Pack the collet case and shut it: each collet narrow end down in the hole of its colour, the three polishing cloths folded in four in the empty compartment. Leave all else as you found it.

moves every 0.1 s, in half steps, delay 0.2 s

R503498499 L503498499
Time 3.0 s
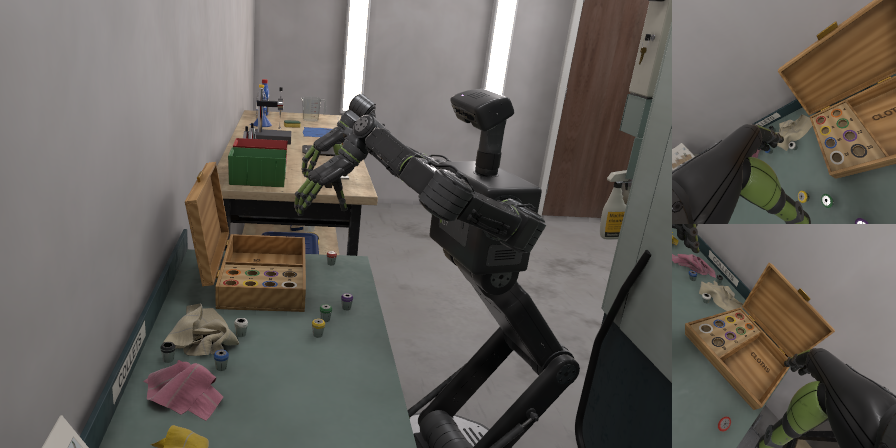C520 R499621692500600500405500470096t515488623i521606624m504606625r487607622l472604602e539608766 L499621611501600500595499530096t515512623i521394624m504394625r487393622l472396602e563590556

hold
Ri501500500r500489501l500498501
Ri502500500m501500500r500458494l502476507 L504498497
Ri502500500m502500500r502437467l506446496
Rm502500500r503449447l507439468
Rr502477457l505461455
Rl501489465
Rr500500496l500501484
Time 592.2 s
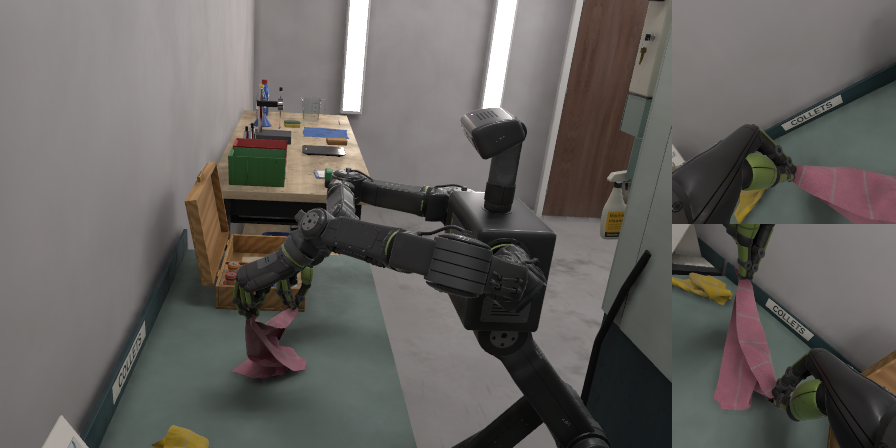C520 R484663567497599485405493471000t514539625i523546624m507550625r490543556l478542551e516618661 L468642519490599508598508519000t514460626i523456624m507447628r489457556l478459551e554588468

R468430537496504498500 L498456512496510500500
R467426536496504498500 L496456512496512498500
R465426536494504499500 L495456513496512498500
R466428534 L495456513496512498500
R464430533496502500500 L495458513497510501500
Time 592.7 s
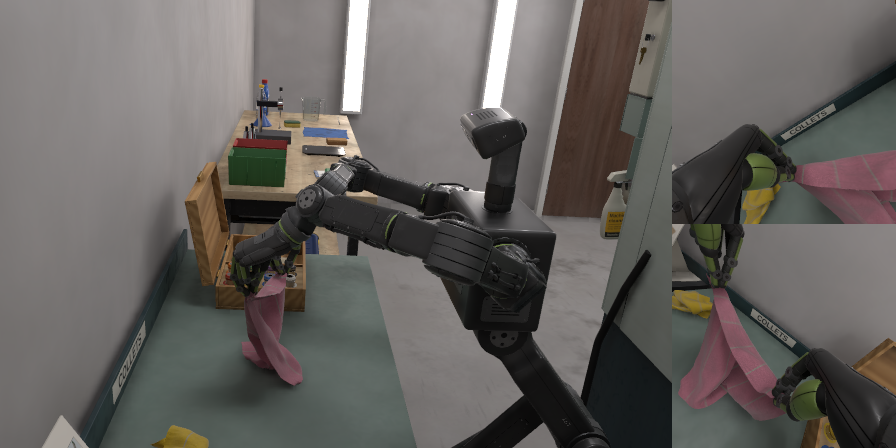C520 R475645576498598481404493474000t514539625i523546624m507550625r490543556l478542551e520611667 L466632522492600506599507508000t514460626i523456624m507447628r489457556l478459551e553585471

R466436529496504500500 L496462512497510501500
R470442527496504498500 L496464512496510500500
R472448521498504499500 L494468511496508498500
R477454517497504501500 L494472511497506501500
R478460515 L493476508497506501500
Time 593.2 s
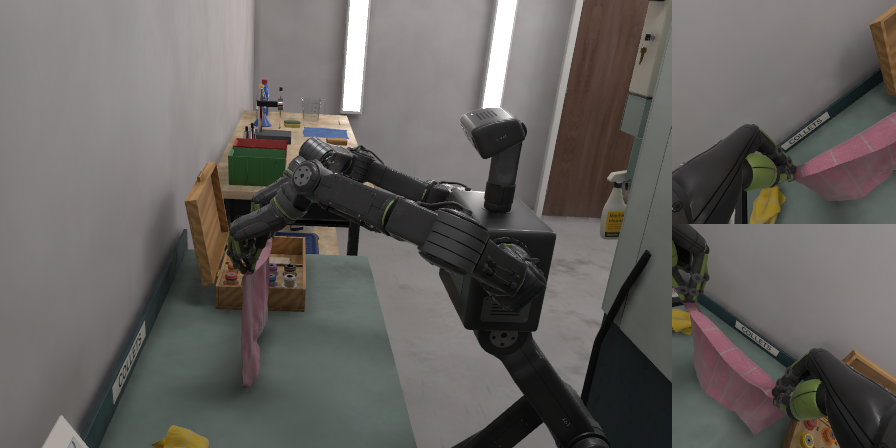C520 R466629584498597477403493477000t515539625i523546624m506550625r490543556l478542551e521606669 L465623525493600504600507499000t514460626i523456624m507447628r489457556l478459551e552583473

R481464515497502501500 L494476506497506501500
R483470511498502499500 L496478507497504501500e494488515
R485472510498502499500 L496480507497504501500
R486476508497504501500 L496482507497504501500
R489480508 L495484504497504501500
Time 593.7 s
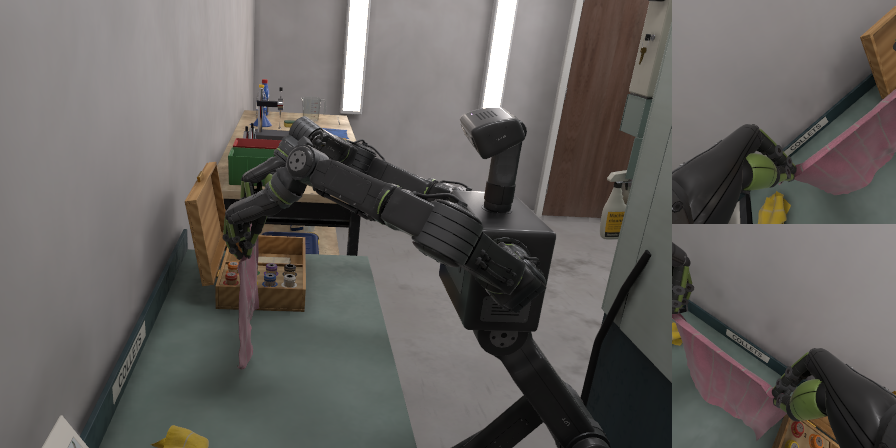C520 R459618588498597476402493479000t515539625i523546624m507550625r490543556l478542551e521601666 L462616527493600501600507493000t514460626i523456624m507447628r489457556l478459551e550580477

R490480506 L495486504498504499500
R493482505500502500500 L498488504498504499500
R495488504 L501492503
hold
hold
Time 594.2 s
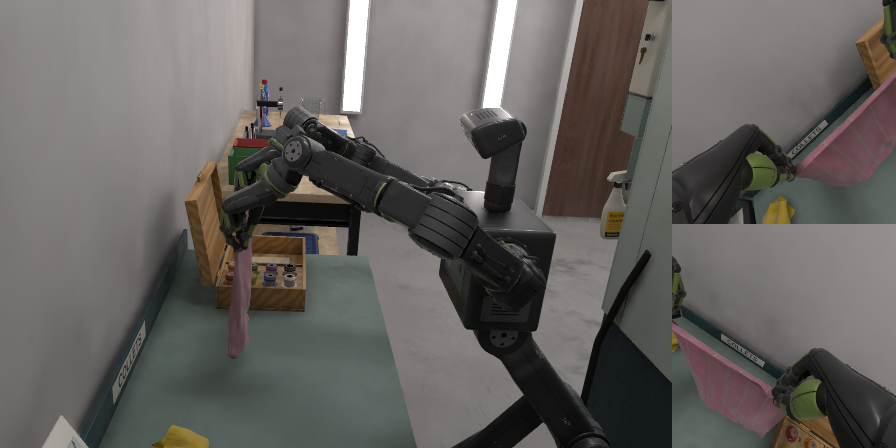C520 R456613589498597475402493482000t515539625i523546624m507550625r490543556l478542551e521600665 L461612528493600500599506489000t514460626i523456624m507447628r489457556l478459551e548579479

hold
hold
hold
L503498499
hold
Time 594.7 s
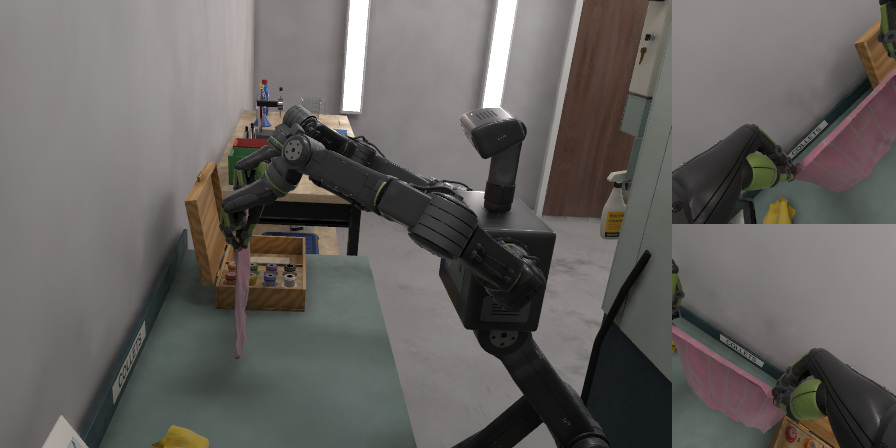C520 R456613589498597475402493482000t515539625i523546624m507550625r490543556l478542551e521600665 L461612529493600500599507489000t514460626i523456624m507447628r489457556l478459551e548579479

L503498499
hold
hold
hold
hold
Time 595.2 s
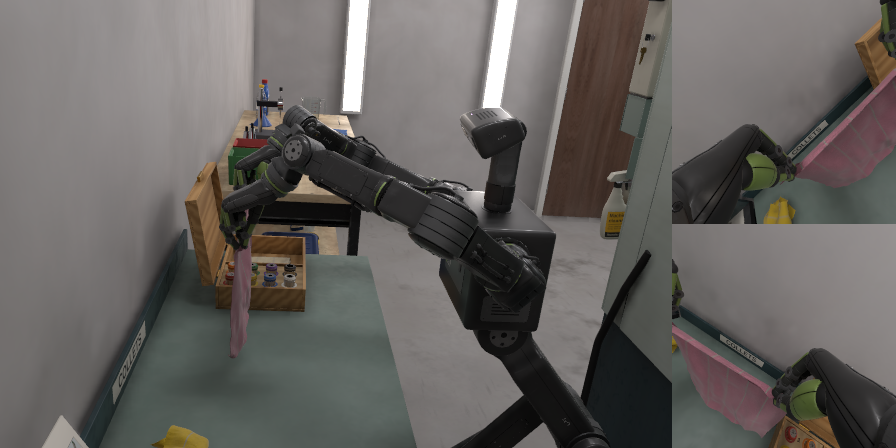C520 R456613589498597475402493482000t515539625i523546624m507550625r490543556l478542551e521600665 L461612528493600500599507489000t514459626i523456624m507447628r489457556l478459551e549579479

hold
hold
hold
hold
hold
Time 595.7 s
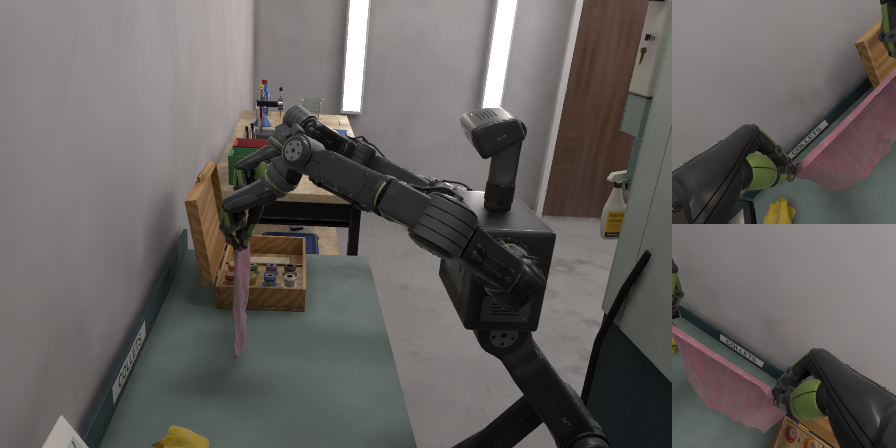C520 R456613589498597475402493482000t515539625i523546624m507550625r490543556l478542551e521600665 L461612528493600500599507489000t514459626i523456624m507447628r489457556l478459551e549579479

hold
hold
hold
hold
hold
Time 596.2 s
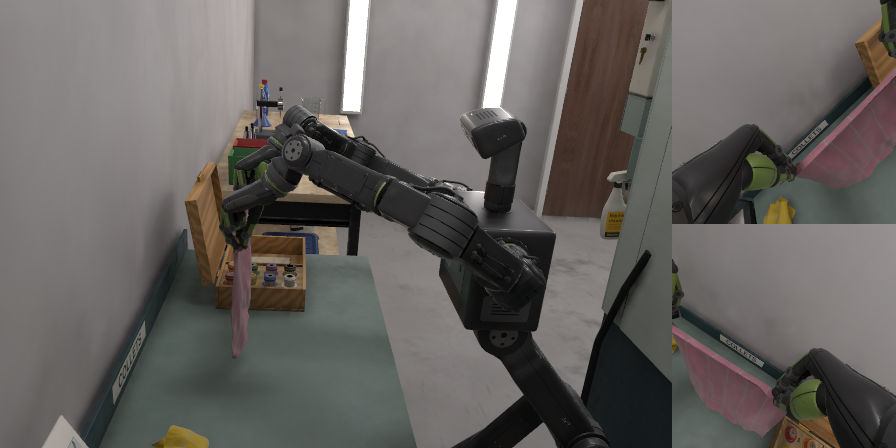C520 R456613589498597475402493482000t515539625i523546624m507550625r490543556l478542551e521600665 L461612528493600500599507489000t514459626i523456624m507447628r489457556l478459551e549579479

hold
hold
hold
hold
R503516499 L503508499
R505532496 L504520497
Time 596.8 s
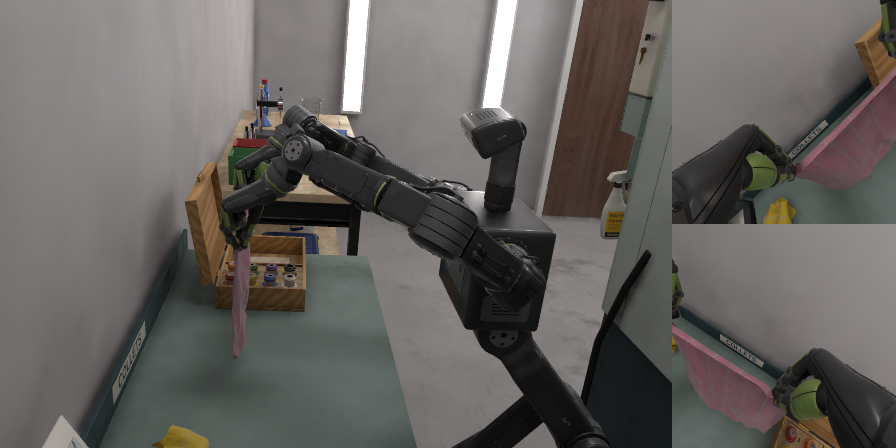C520 R456613589498597475402493482000t515539625i523546624m507550625r490543556l478542551e521600665 L461612528493600500599507489000t514459626i523456624m507447628r489457556l478459551e549579479

R506544497 L506530497
R507548495 L509532496
R514550496 L514532496
R520548497 L520530497
R530540500 L530530500
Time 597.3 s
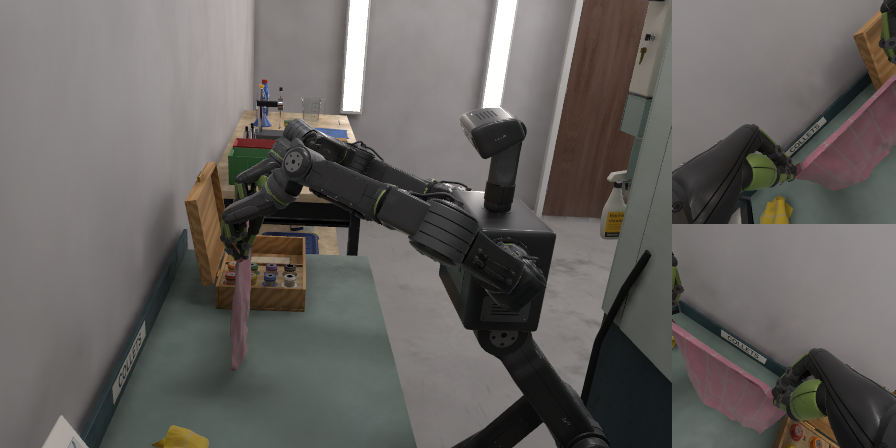C520 R456622588498597475402493482000t515539625i523546624m507550625r490543556l478542551e521604667 L461619527493600500599507489000t514459626i523456624m507447628r489457556l478459551e549581477

R539534503 L539532503
R543530505 L544530503e520504479
R544530503 L544528503e521502482
R543530505 L546530504
R543532505503500499500 L544530503
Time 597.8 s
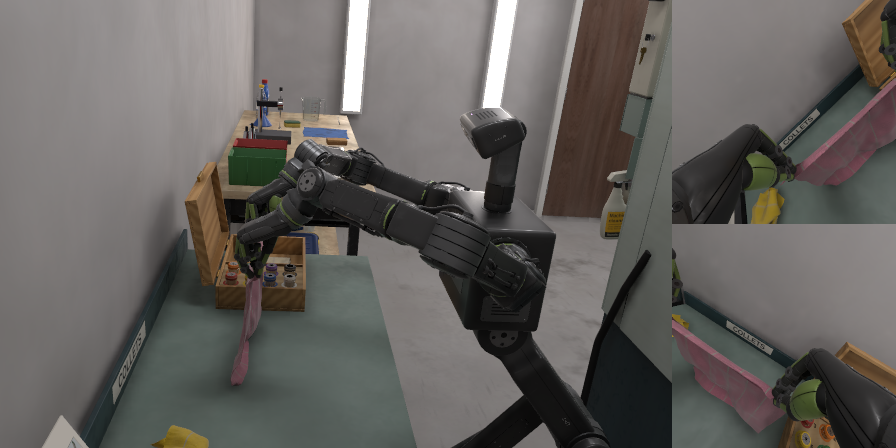C520 R466634588497597474402492482000t515539625i523546624m507550625r490543556l478542551e523610674 L470628527493600500599507489000t514459626i523456624m507447628r489457556l478459551e554584470

R544532503 L543530505
R545532501504500500500 L543532505
R543532505 L544532503
R543532505504500500500 L544532503
R541534504 L541534504
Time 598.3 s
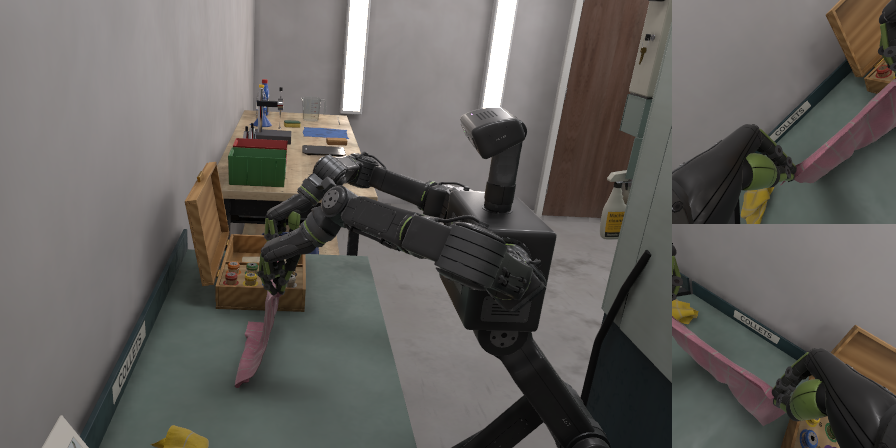C520 R477643589497597477402493482000t515539625i523546624m507550625r490543556l478542551e525613678 L482638528493600500599507489000t514459626i523456624m507447628r489457556l478459551e559587465

R539536503 L538536505
R537536504503500499500 L537536504e510508490
R535536503 L538536502
R537538504503500499500 L538536502
R538538502 L537538504
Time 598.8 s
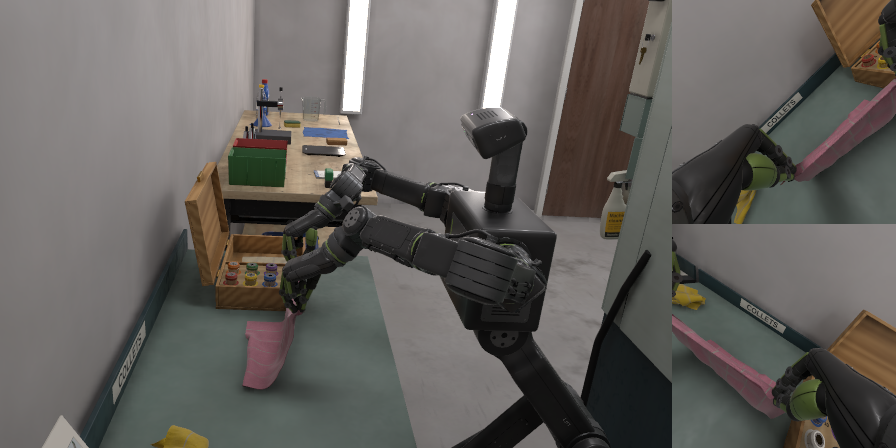C520 R487652589497598479402493481000t515539625i523546624m507550625r490543556l478542551e526617680 L492647529493600500599507489000t514459626i523456624m507447628r489457556l478459551e562590462

R537538504503500499500 L537538504
R534538505503498499500 L535538503
R524540502503498499500 L522540501
R509538500503500499500 L504540500
R487532500503500499500 L480534498
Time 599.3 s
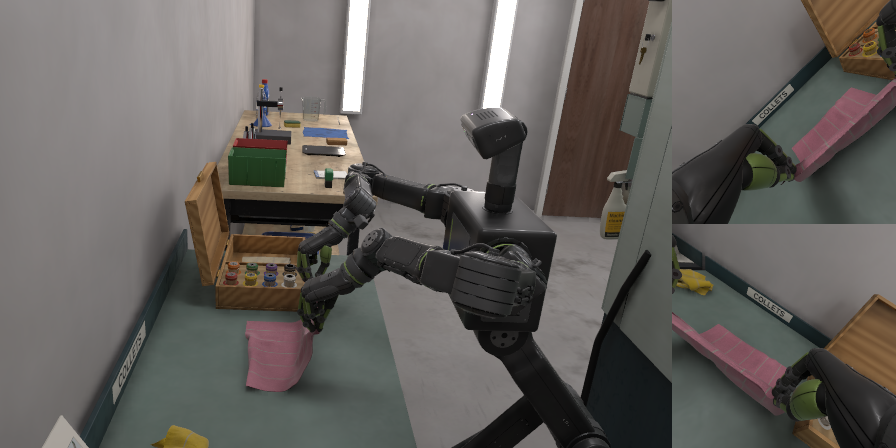C520 R497664590498598481402494481000t515539625i523546624m507550625r490543556l478542551e527623681 L502658529493600500599507489000t514459626i523456624m507447628r489457556l478459551e563596459

R469526499503500499500 L462528498
R464524499 L458526498e474520506
R467524498502500501500 L461530497e474524506
R469528499 L463532496
R471530498502500501500 L465534497
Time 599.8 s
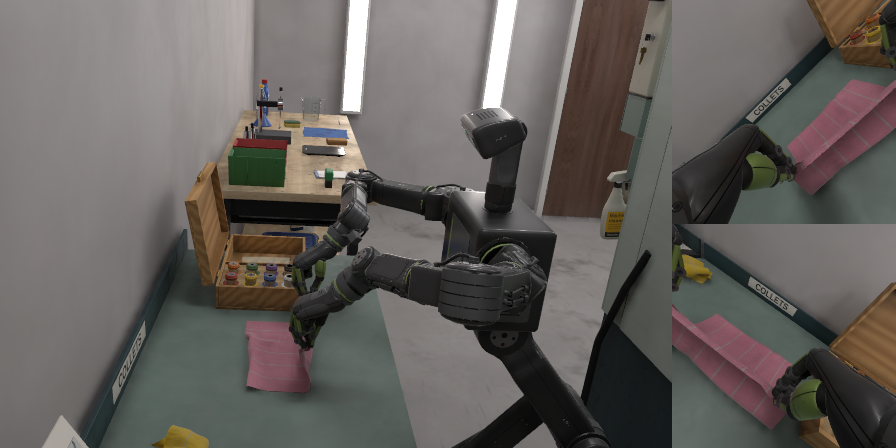C520 R491673589499599483402495481000t515539625i523546624m507550625r490543556l478542551e526627679 L494668529494600500599506489000t514459626i523456624m507447628r489457556l478459551e556601460

R473528499 L467534498
R475526500 L469530499
R481520501501500503500 L478522499
R488512501 L487512500
L496504500
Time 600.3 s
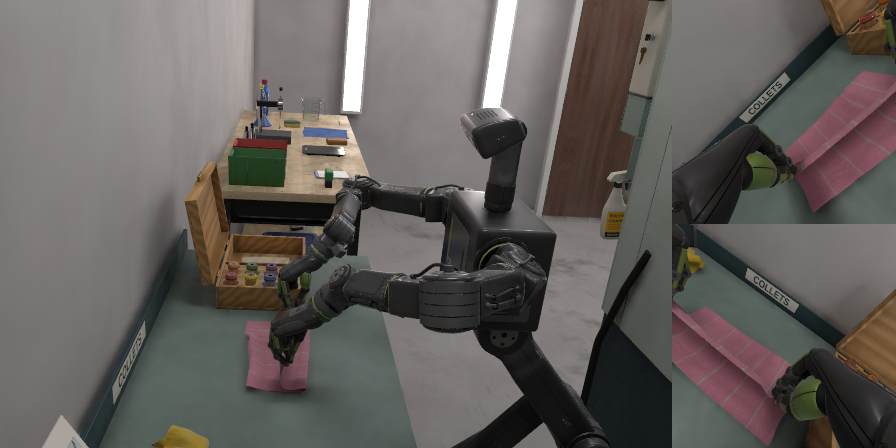C520 R483681589498599485402495480000t515539625i523546624m507550625r490543556l478542551e525630677 L484677528494600500599506489000t514459626i523456624m507447628r489457556l478459551e550605463

hold
R502498501
hold
R499498502
R494498503501500498500 L495500502499500497500
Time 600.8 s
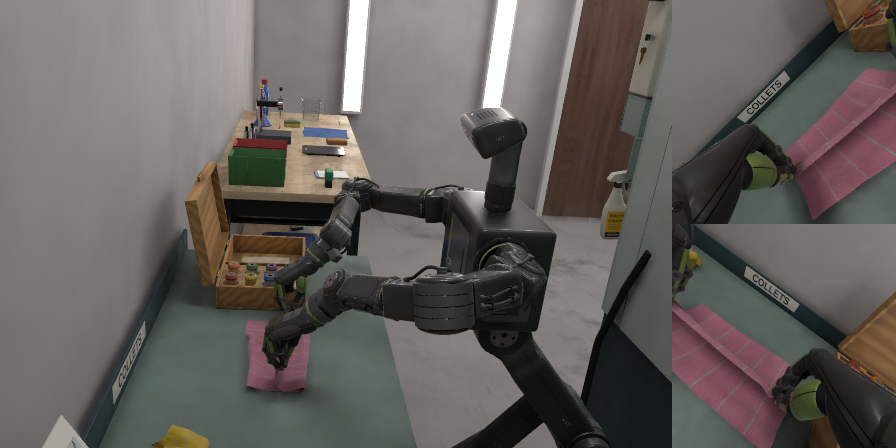C520 R482683589497599485402494480000t515539625i523546624m507550625r490543556l478542551e524631677 L483679528493600500599507489000t514459626i523456624m507447628r489457556l478459551e549605464

R485500503502500496500 L486504504
R478502504503500495500 L482506508498500495500
R475502505503500495500 L478508506499500493500
R475502505504500493500 L476508507499500493500
R473502504504498493500 L476508507500500491500
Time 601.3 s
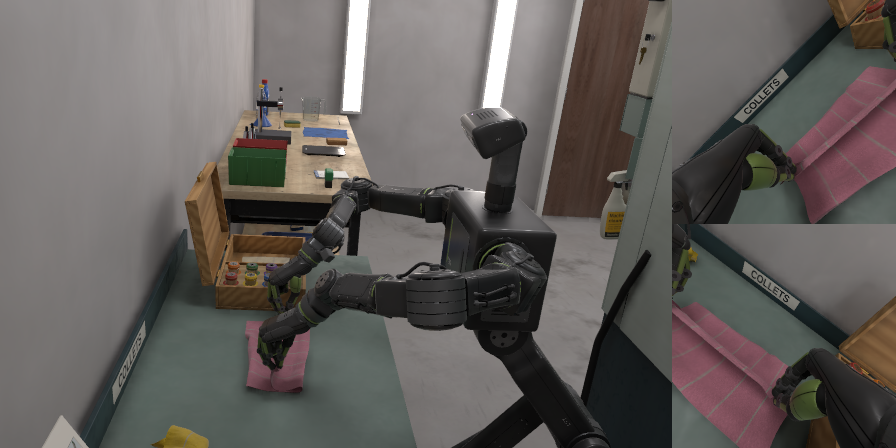C520 R477684590501599487402498480000t515539625i523547624m506550625r490543556l478542551e523630676 L479681529498600499599502489000t514459626i523456624m507447628r489457556l478459551e546605467

R471504503504498493500 L477508505499500490500
R471504503504500493500 L477510505499500490500
R474504502504500493500 L479510505499498490500
R477506501504498493500 L481508501499498493500
R482506499505498491500 L484508500499498493500
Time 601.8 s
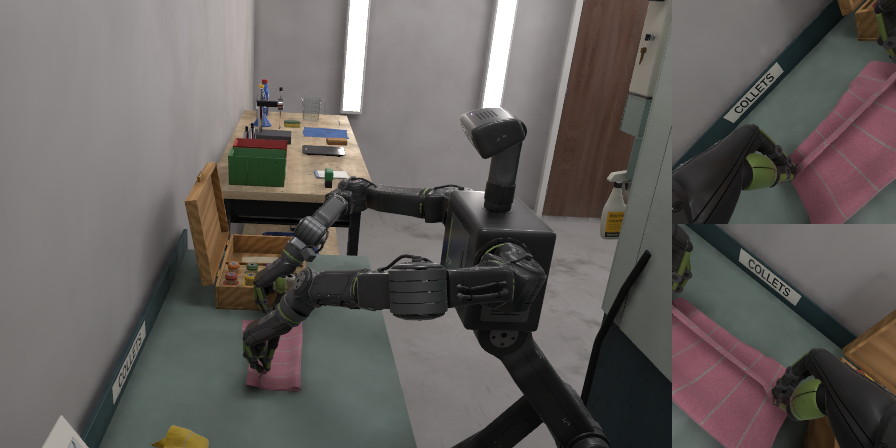C520 R469686590509599491402507479000t515539625i523547624m506550625r490543556l478542551e521629671 L473684531507600498599493490000t514459626i523456624m507447628r489457556l478459551e539605473

R486504497505500491500 L487508500498496492500e481500522
R488504498506500494500 L489508499498496492500e484496521
R489506499505500496500e492494482 L489506499499498493500
R491506500503500495500 L491504500501498494500
R492502498503500495500 L494504499500498496500
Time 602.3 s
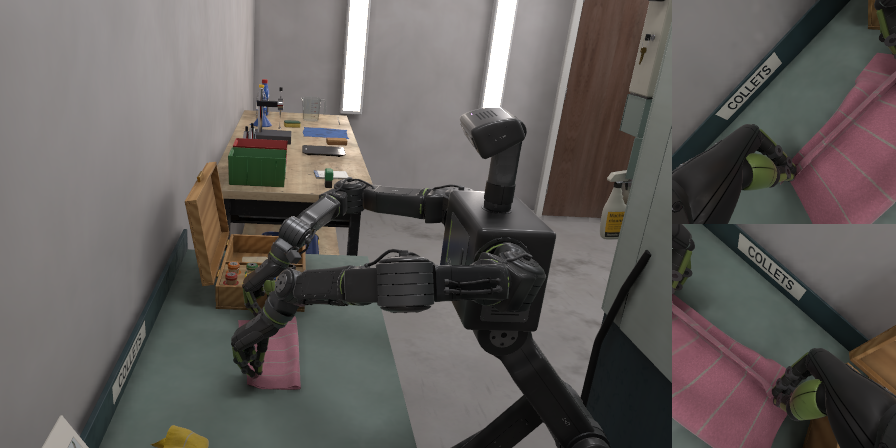C520 R465688590516599495403514479000t515539625i523547624m507550625r490543556l478542551e518628666 L469687530515599498599485492000t514459626i523456624m507447628r489457556l478459551e535605478

R496500500 L498502499499500497500
hold
hold
R508492502499498502500 L509488500499500502500
R512484502498498504500 L515478501500498504500
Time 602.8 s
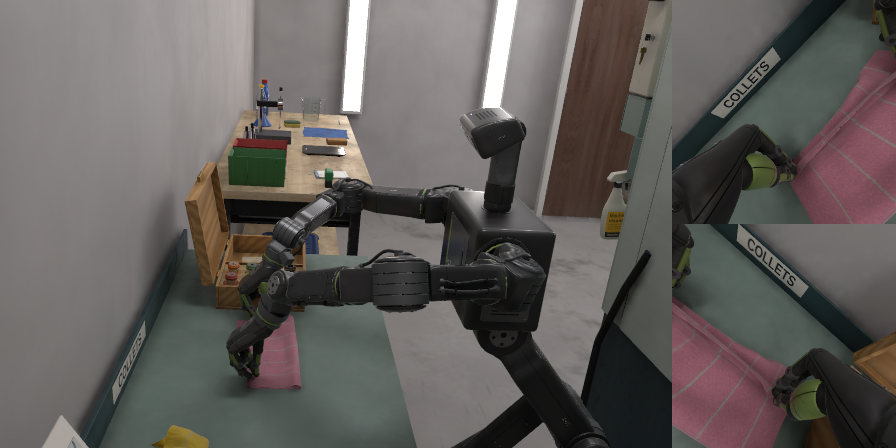C520 R464688590518598496404517479000t515539625i523547624m507550625r490543556l478542551e517628664 L468688530518598498598482493000t514459626i523456624m507447628r489457556l478459551e534605479

R517476502498498504500 L524470502
R520474504498498504500 L529466502500498504500
R521474502497498505500 L529464502500498504500
R521474502497498505500 L529464505500496504500
R520474504498498504500 L529464505502496505500
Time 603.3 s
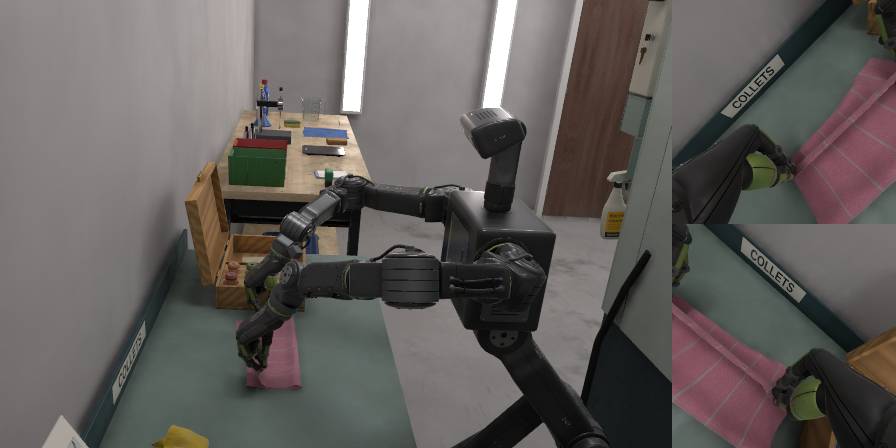C520 R467684590515599495404514477000t515539625i523547624m507550625r490543556l478542551e519626667 L473681530514599498599486494000t514459626i523456624m507447628r489457556l478459551e538602476

R521474502498498504500 L532466504502498505500
R524476502497498505500 L535470503499498506500
R526478503496498507500 L538472505499498506500
R528480504496498507500 L540474506501498507500
R528480504497498505500 L540474506501498507500
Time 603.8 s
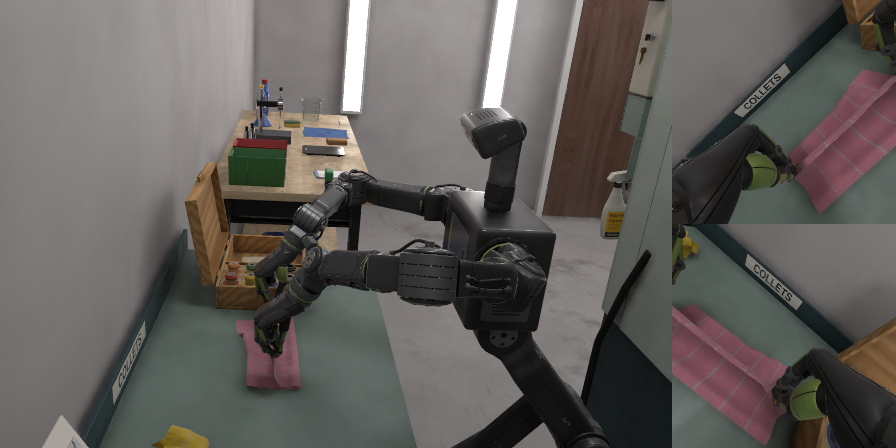C520 R473677590510599493404508475000t515539625i523547624m507550625r490543556l478542551e521624672 L481673531508600499600492497000t514459626i523456624m507447628r489457556l478459551e544598472

R528480504497498505500 L538476505499498506500e519484490
R528480504498498508500 L538476505499498506500
R529484502499498506500 L541480504499496506500
R530486503497498505500 L543482505502496505500
R530490503 L543486505500498504500
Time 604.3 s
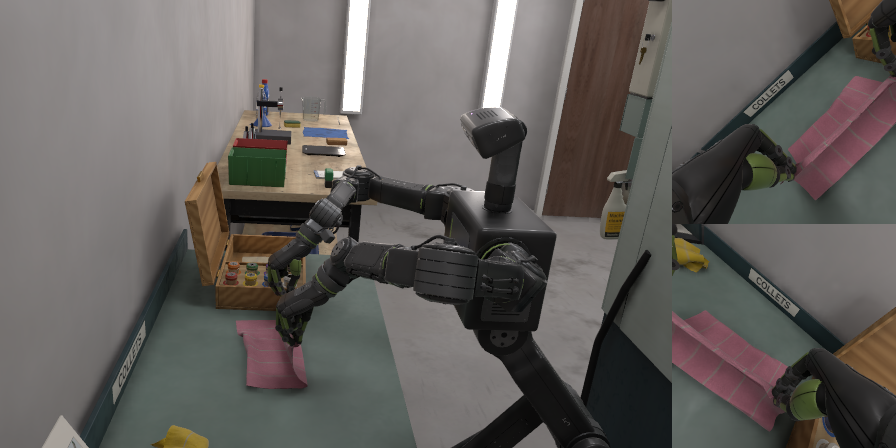C520 R480672591504599490404501473000t515539625i523547624m506550625r490543556l478542551e524622677 L492666532501600499600499500000t514459626i523456624m507447628r489457556l478459551e551594467

R530494503498498504500 L544490503500498504500
R527498501 L538494505501496503500
R516502500 L526498503500496500500
R494506499 L500506500
R476512498501498498500 L474512497500500496500
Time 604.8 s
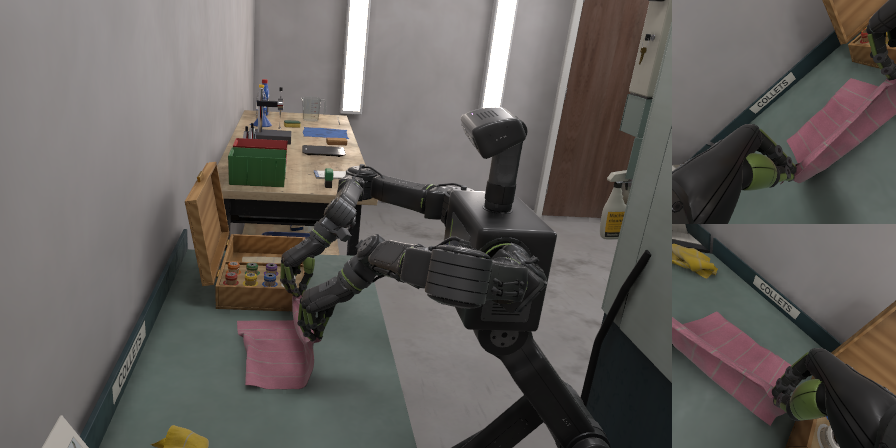C520 R487671591501599488404498472000t515539625i523547624m506550625r490543556l478542551e526623680 L502664533498600499600503503000t514459626i523456624m507447628r489457556l478459551e554594465

R467514498502498496500 L462518498e481500515
R469514499503500495500 L463520496500500496500
R473514499502500496500 L466524495498500495500
R478514499502500496500 L468526496500500496500
R478514499502500496500 L470526497500500496500
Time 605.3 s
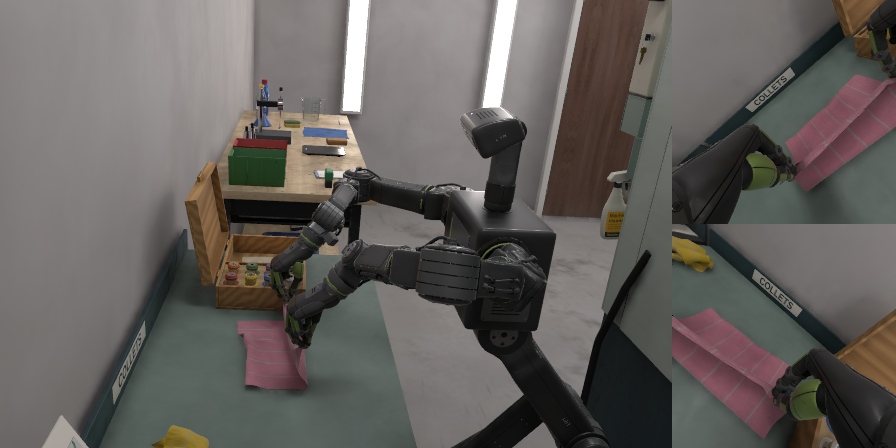C520 R480675591504599490404501471000t515539625i523547624m506550625r490543556l478542551e524624678 L494668532502600499600499503000t514459626i523456624m507447628r489457556l478459551e550594467

R476514498502500496500 L471526495500500496500
R476516498502498496500 L470526497500500496500
R476516498503498495500 L468526496500500496500
R476514498504500493500 L467524498501500494500
R474514497505500491500 L465522497500500491500
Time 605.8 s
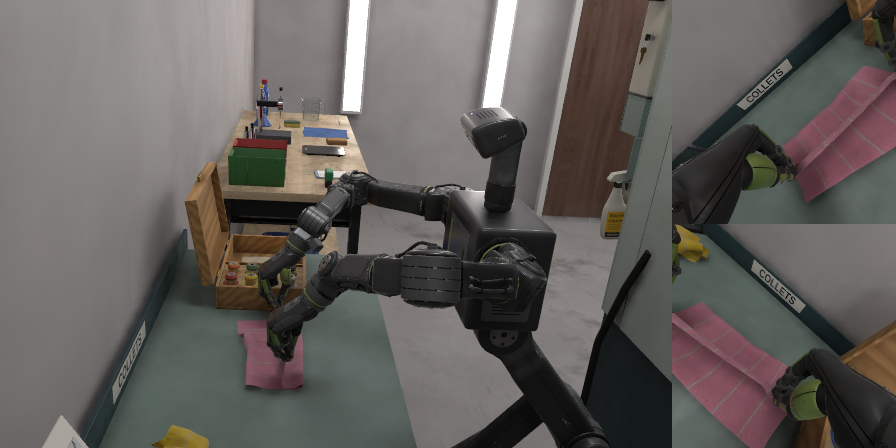C520 R472680590509599493405507470000t515539625i523547624m506550625r490543556l478542551e521626673 L484677531507600499600493503000t514459626i523456624m507447628r489457556l478459551e543599471

R472514496505500491500 L463520496499500488500
R471514495506498489500 L463520496499500488500
R468516496507498488500 L463520496500500487500
R470514497505498487500 L465518497501500485500
R479510498503500490500 L473512499501500489500
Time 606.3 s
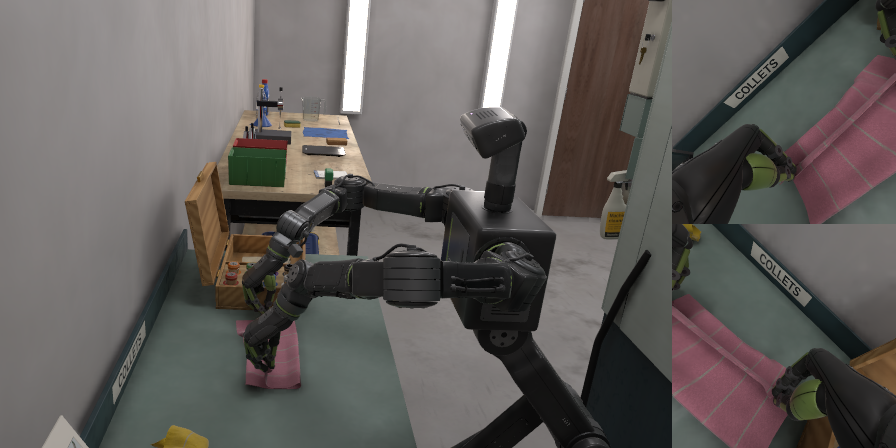C520 R465684589518598497406517470000t515540625i523547624m507550625r490543556l478542551e518626667 L475683531517599499598483503000t514459626i523456624m507447628r489457556l478459551e538602476

R488504498501500494500 L487506500500500496500
R496500500 L497502501499500497500
hold
hold
hold
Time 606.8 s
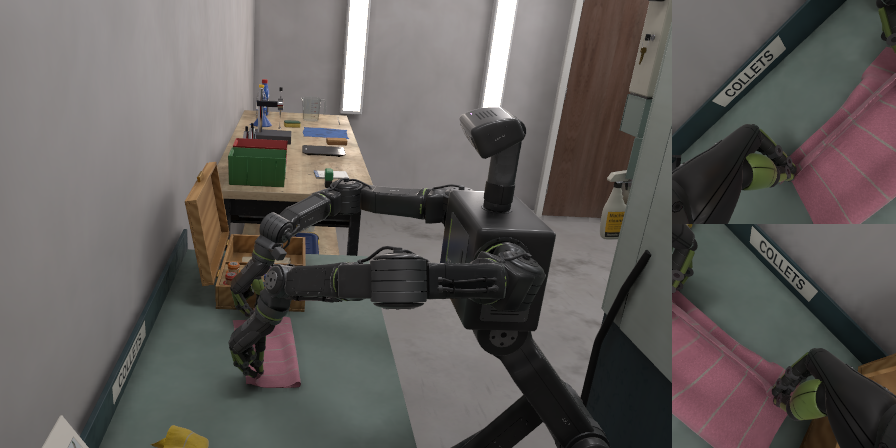C520 R461687589525597499408524470000t515540625i523547624m507550625r490543556l478542551e516627660 L470686530525597500597475503000t514459626i523456624m507447628r489457556l478459551e534605480

R509492500501500503500 L511490501500498504500
R517486502500500504500 L520480502
R525478504497502505500 L529472502499500506500e519476485
R529474505496502507500 L535468503500500509500
R531474505496500507500 L536466506500500509500
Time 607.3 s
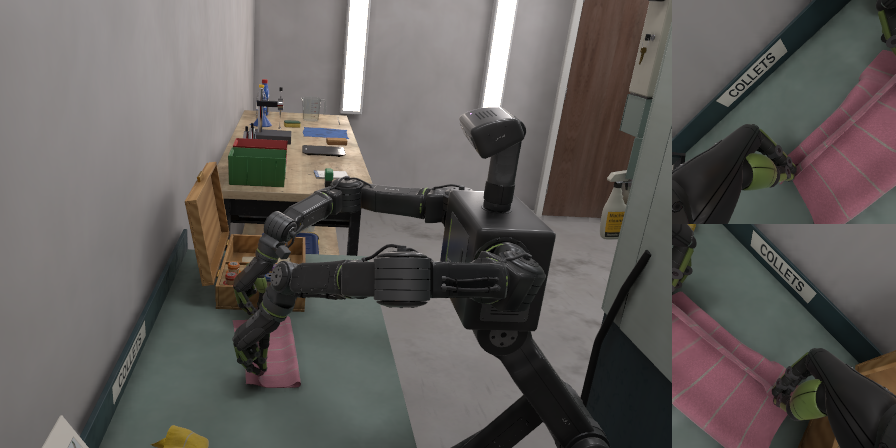C520 R463684589522597499407521471000t515540625i523547624m507550625r490543556l478542551e517626663 L473683530522598500598478503000t514459626i523456624m507447628r489457556l478459551e536602478

R529474505496500507500 L537466504500500509500
R529476505495500509500 L537468504500500509500
R532476504495500509500 L537468504500500509500
R535476503495502509500 L538468505500500509500
R534476505496502512500 L538470505499500511500
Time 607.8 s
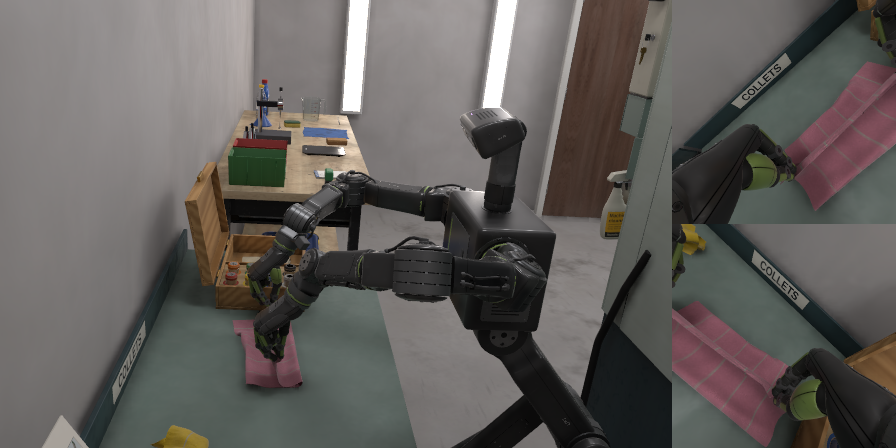C520 R471678590515599494405512470000t515540625i523547624m507550625r490543556l478542551e520624671 L482674531513599500599487503000t514459626i523456624m507447628r489457556l478459551e543597473

R534476505496500512500 L538470505500500513500
R535476503494500511500 L540470506501500512500
R535480503495502509500 L540474506500500509500
R535486503498502508500e509490516 L541478504498500508500e519486490
R534490505499500506500 L543482505499500506500e519488490
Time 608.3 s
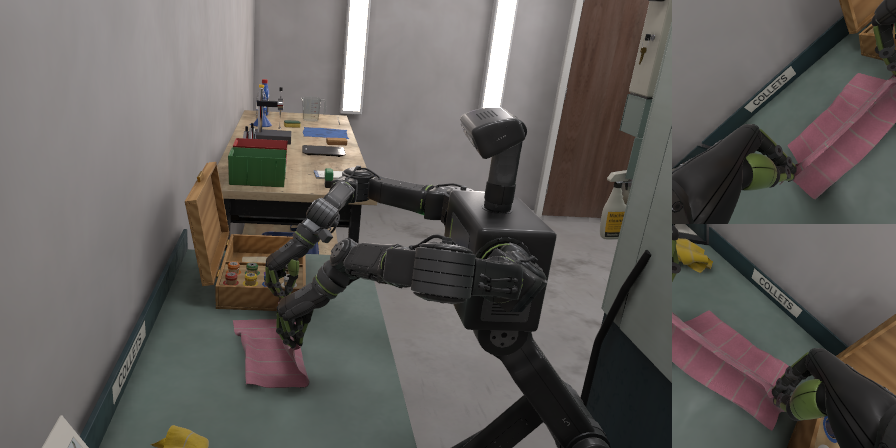C520 R480672590504599490404501471000t515539625i523547624m506550625r490543556l478542551e524623677 L492667532502600499600498504000t514459626i523456624m507447628r489457556l478459551e550594468

R532494504498500504500 L543488505500500504500e516494491
R518498501 L530496503
R498500499 L512504502
R479506498502498496500 L491516500500502496500
R468510496503498495500 L474524497499502493500
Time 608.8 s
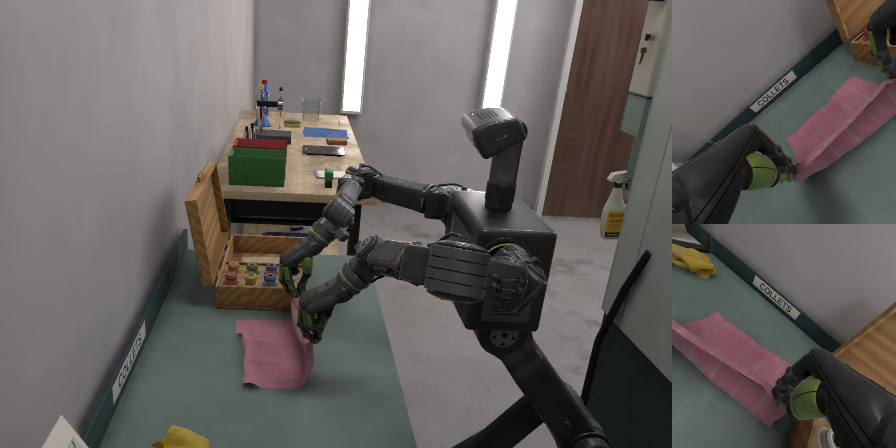C520 R485671591501599489404498472000t515539625i523547624m506550625r490543556l478542551e525622679 L500665533498600499600502504000t514459626i523456624m507447628r489457556l478459551e553593466

R465514497503500495500 L466528495499500493500
R471516498503500495500 L468528496500500496500
R476518498503500495500 L470528497500500496500
R476520498502500496500 L470528497501500494500
R474520497502498496500 L468528496501500494500
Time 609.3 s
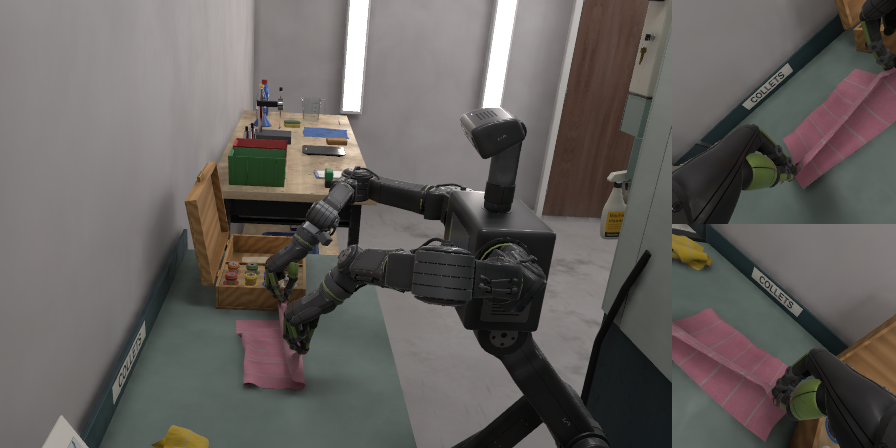C520 R476675590507599492404504471000t515539625i523547624m506550625r490543556l478542551e522623675 L492673532504600499600496503000t514459626i523456624m507447628r489457556l478459551e548596468

R473520499503498495500 L468528496501500494500
R473520499505500491500 L468528496499500493500
R471522498506500489500 L468528496499500490500e473506524
R471522495505498487500 L467528498500500487500
R471522495506498485500 L467528498502500483500
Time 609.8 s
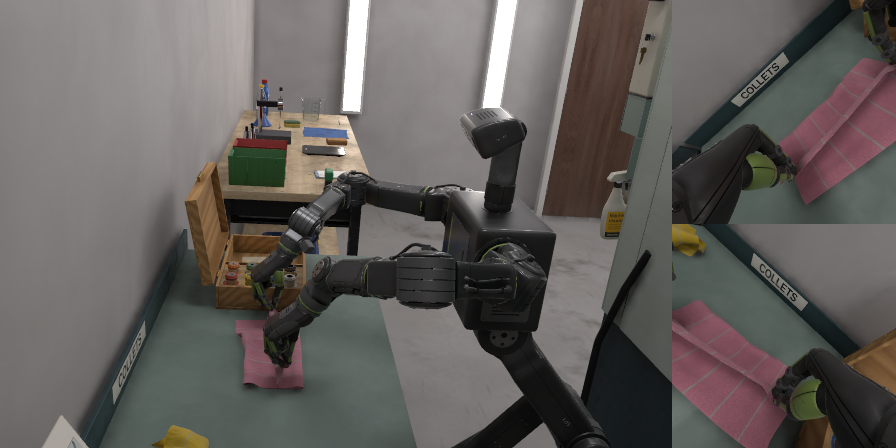C520 R469682589514599495405512471000t515540625i523547624m506550625r490543556l478542551e519625669 L483681531512599499599488503000t514459626i523456624m507447628r489457556l478459551e541599473

R468524496507498483500 L468528496502500480500
R468524496508498481500 L468524496500500479500
R477518497506500485500 L478516499500500484500
R488510498503500490500 L490508501500500491500
L497502501
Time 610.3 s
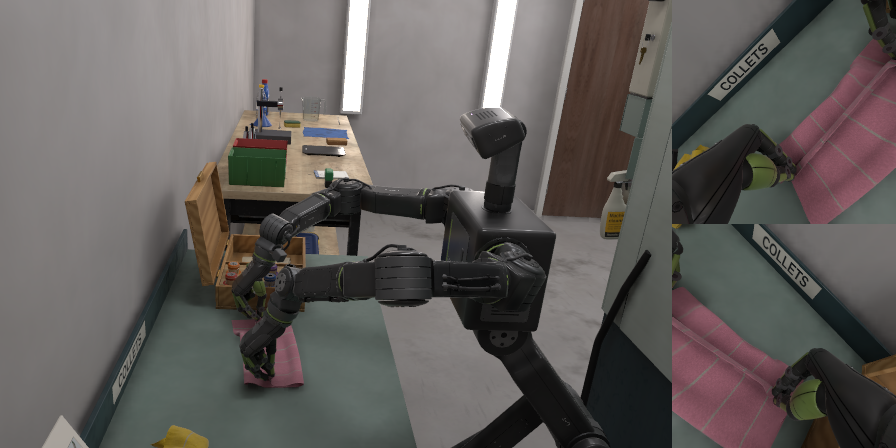C520 R461689588530595501409529470000t515540625i523547624m506550625r490543556l478542551e515627657 L475689531530596500595470503000t514459626i523455624m507447628r489457556l478459551e534604480

hold
hold
hold
R497498501500500504500 L498498499501498503500
R494498499499500506500 L494498499499498506500
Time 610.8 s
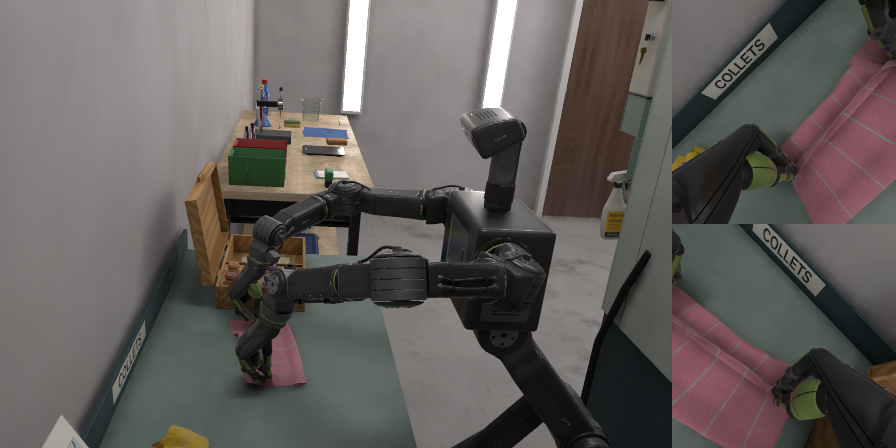C520 R460689588532595502410531470000t515540625i523547624m506550625r490543556l478542551e515628656 L474689531531595500595469503000t514459626i523455624m507447628r489457556l478459551e533604481

R492498498498500508500 L492498498498498508500
R492498498499502511500 L491496500499498511500
R491500500498502512500 L489496499501498512500
R491498500498500512500 L490498497501498512500
R494498499498500508500 L492498498499496511500e502514492
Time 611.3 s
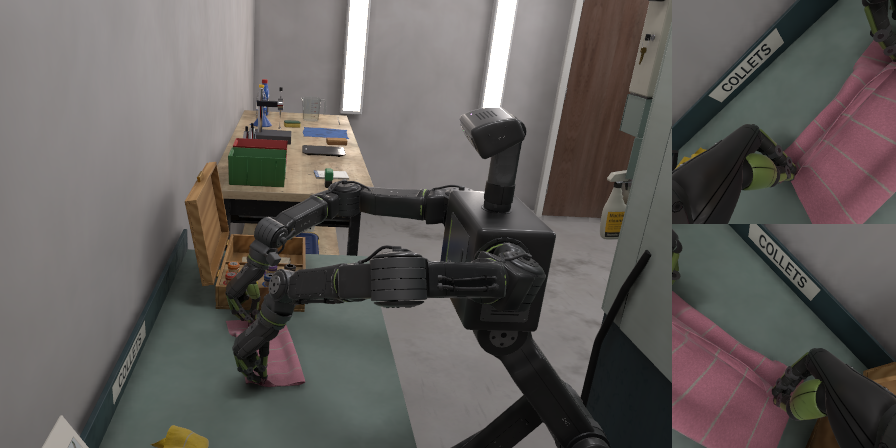C520 R457689588523597500407522471000t515540625i523547624m506550625r490543556l478542551e515628657 L471689530523597500597477505000t514459626i523455624m507447628r489457556l478459551e534604480

R494498499498500508500 L494498499498498508500e499520493
L496498498
R500498500
L502498501
hold
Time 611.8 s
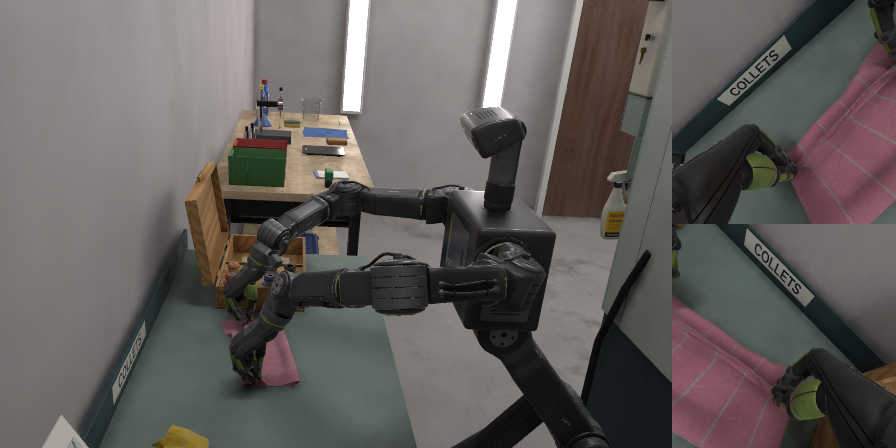C520 R455690587518598499406517471000t515540625i523547624m506550625r490543556l478542551e515628658 L469689530518598500598482506000t514459626i523455624m507447628r489457556l478459551e534607479

L502498501t505461482
R499498502500500504500t503523489i498496497m499492494r500499502l500499501 L498498499500500504500t503474489i498504497m498514491r500501502l500501501
R495498502498500508500t501502497i500511501m500507498r500499504l501499502 L495498497500500509500t501498497i500490501m499497497r501503506l501501503
R495498502498502508500t500487500i502519501m500517500r500496507l501498507 L495500497500498509500t500516499i501480501m499485499r500502509l501502507
R495498502500502509500t500483501i500515501m499518501r500498508l500498505 L495500497500500509500t499514498i500481501m498485498r500501507l501501505
R492498502499500511500i500514500l500499503 L493498496500500509500t500516500i500483501m498488499r500500504
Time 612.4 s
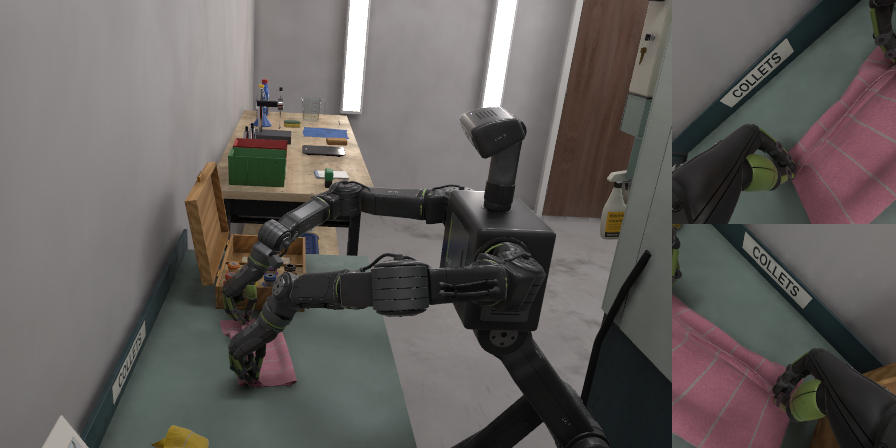C520 R454690587514599498405513471003t516539623i524557625m507557624r490541560l479540554e515628658 L468689529513599500599487507001t515460624i524447624m508442626r490459561l478460554e534607478

R492498502497500510500t500494500i499506500m500504500l500500502 L493498496500500509500t500507500i500493501m499497499r500500502l500500502
R492498502498500508500 L492498498499500511500t500503500
R490498501500500509500r500500501 L490498497500500509500l500500502
R489500503i500499500l501500501 L489498494500500504500
R487500502 L488498493
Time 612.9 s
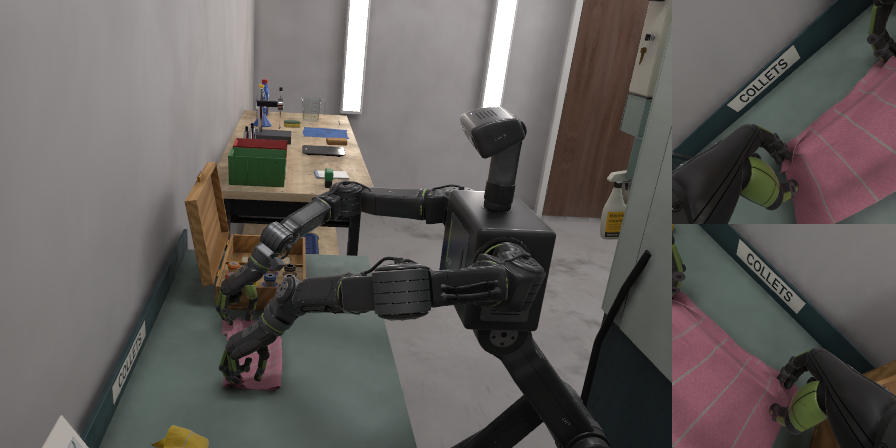C520 R451690588505600497404504471029t515525624i523569625m506569625r490540566l478540558e516629659 L465690528505600500600495506028t515475624i524432626m506431625r490459566l478461558e535608477

R485498503 L486498497m500501500
R485496503l500500501 L486498497
R484496505 L487498495499500502500
R485498503 L487496495m500501500
R483498502 L485496494i500499499
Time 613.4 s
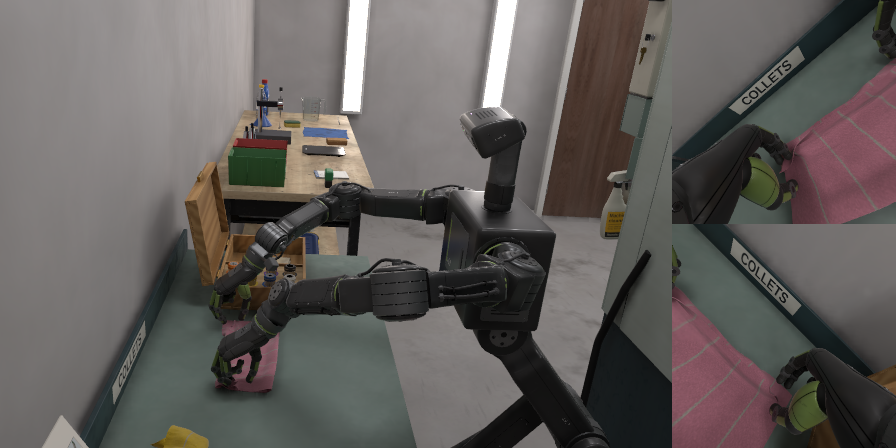C520 R446690588505600497404504471028t515525624i523568625m506569625r490540566l479539560e515629657 L460690526504600499600496507028t515475624i524432626m506431625r490459566l478461559e534609478

R483496502 L485496494
R489488503 L490488497m500501500
R497476501 L496478500
R501462503497502501500 L496464503i500499501
R504450505495502502500 L497452505500504500500i500500501m500499500
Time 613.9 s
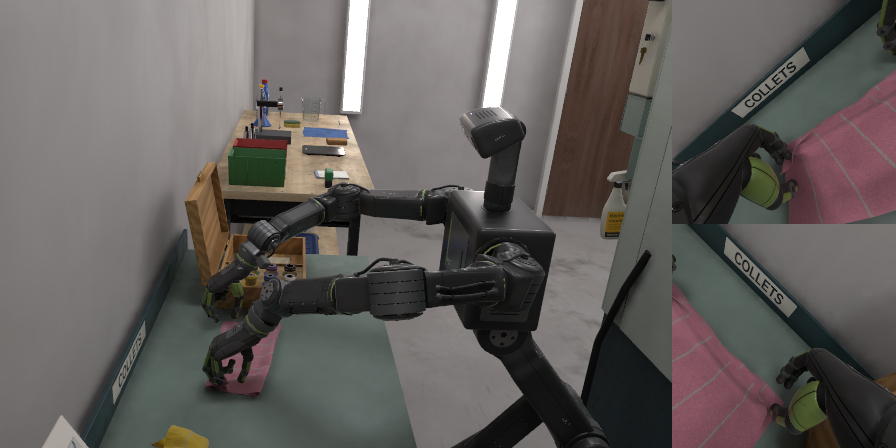C520 R442689589505600497404504471028t515525624i523568625m506569625r490540566l479539560e514629655 L457688525504600499600496507028t515475624i524432625m506432625r490459566l478461559e533609479

R512446511492502502500 L502450513499506502500
R519448515492504502500 L507452517501508503500
R518448517490504501500 L507454520501510503500
R519448515490504501500 L507454520499510502500e504476505
R521448516490504501500 L507456520499510502500e503476506
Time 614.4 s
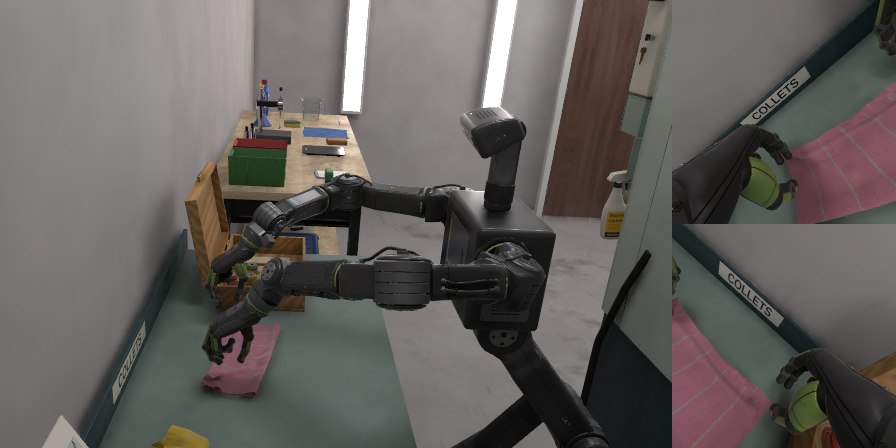C520 R444676591503600491404500473028t515525624i523568625m506569625r490540566l479539560e516624660 L456677528502600499600498502028t515475624i524432626m506431625r490459566l478461559e535604479

R519450515490504501500 L507456520501510503500
R516462513490502501500 L508466515501506503500
R511474508 L506476510499504502500
R505486503497500501500
hold
